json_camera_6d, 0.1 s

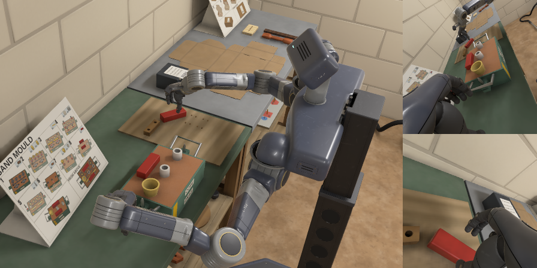R -113 -119 2057, -11 73 67, -50 -62 60, 50, tips 15 14 125, 24 79 126, 7 80 125, -10 40 66, -21 39 59. L -204 238 1377, -5 67 74, -8 74 -67, 62, tips 15 -8 125, 21 -85 126, 4 -85 126, -13 -86 122, -28 -87 109. Base. Camera 2109, 7 -79 -61
{"right": {"position": [-0.113, -0.119, 2.057], "rotation": [-0.857, 0.274, -0.437, -0.505, -0.623, 0.598], "gripper": 0.050, "thumb": [0.015, 0.014, 0.125], "index": [0.024, 0.079, 0.126], "middle": [0.007, 0.080, 0.125], "ring": [-0.010, 0.040, 0.066], "little": [-0.021, 0.039, 0.059]}, "left": {"position": [-0.204, 0.238, 1.377], "rotation": [0.996, 0.092, -0.018, -0.081, 0.738, -0.670], "gripper": 0.062, "thumb": [0.015, -0.008, 0.125], "index": [0.021, -0.085, 0.126], "middle": [0.004, -0.085, 0.126], "ring": [-0.013, -0.086, 0.122], "little": [-0.028, -0.087, 0.109]}, "base": [0.000, 0.000, 0.000]}

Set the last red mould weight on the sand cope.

{"right": {"position": [-0.114, -0.110, 2.062], "rotation": [-0.861, 0.265, -0.435, -0.497, -0.622, 0.605], "gripper": 0.050, "thumb": [0.015, 0.014, 0.125], "index": [0.024, 0.079, 0.126], "middle": [0.007, 0.080, 0.125], "ring": [-0.010, 0.040, 0.065], "little": [-0.021, 0.039, 0.059]}, "left": {"position": [-0.204, 0.238, 1.377], "rotation": [0.996, 0.092, -0.019, -0.081, 0.737, -0.671], "gripper": 0.062, "thumb": [0.015, -0.008, 0.125], "index": [0.021, -0.085, 0.126], "middle": [0.004, -0.085, 0.126], "ring": [-0.013, -0.085, 0.122], "little": [-0.028, -0.087, 0.109]}, "base": [0.000, 0.000, 0.000]}
